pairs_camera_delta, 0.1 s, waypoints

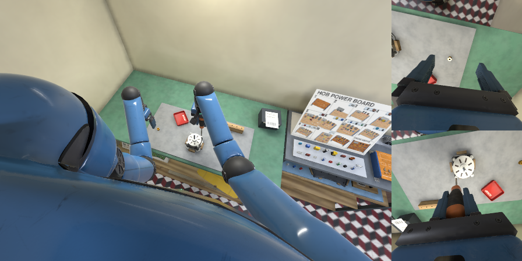R 30 -40 810, 0 50 87, -96 -24 14, 30. L -277 -41 884, 0 50 87, -94 -29 16, 94. Base. Head 25 60. Camera 912, 0 -49 -87

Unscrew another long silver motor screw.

R: position x=+0 y=-2 z=+0 rotation rx=+0.0 ry=+20.8 rz=+35.4 grip=-5 | L: position x=+1 y=-1 z=+0 | base forward=+0 left=+0 turn_left=+0.0 | head pan=-0.1 tilt=+0.0
